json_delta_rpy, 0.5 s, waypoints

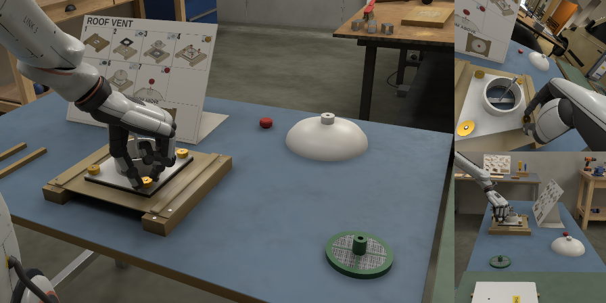R 507 156 71, -3 1 -100, 82 -57 -3, 6, tips 15 46 177, 28 83 178, 10 63 99, -14 59 88, -31 57 79. Base. Camera -95 -347 526, 78 42 -47, 46 -89 -4

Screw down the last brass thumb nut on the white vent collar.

{"arm": {"position": {"x": 0.0, "y": 0.5, "z": -0.3}, "grip": 0.11, "thumb": {"thumb_x": 5.5, "thumb_y": -5.9, "thumb_z": -0.3}, "index": {"index_x": -4.5, "index_y": 6.8, "index_z": -0.3}, "middle": {"middle_x": 0.0, "middle_y": -0.1, "middle_z": 0.0}, "ring": {"ring_x": -0.1, "ring_y": 0.1, "ring_z": 0.2}, "little": {"little_x": 0.4, "little_y": 0.0, "little_z": 0.0}}, "base": {"forward": 0.1, "left": 0.1, "turn_left": 0.0}}
